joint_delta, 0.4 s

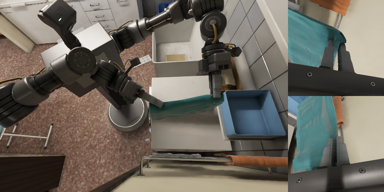R joints 132 -2 -88 96 -64 -29 98, 556 156 619, 83 48 -29, 43 -20 88, 5. L joints 128 57 -90 95 -58 10 23, 635 325 618, 76 -46 -47, 43 -20 88, 10. Torso joints 846. Base. Camera 687 73 1042, -39 12 -91, 54 83 -12

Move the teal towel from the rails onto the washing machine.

R436500481540536452495501 L471546473584516440533499 T499 B500500500
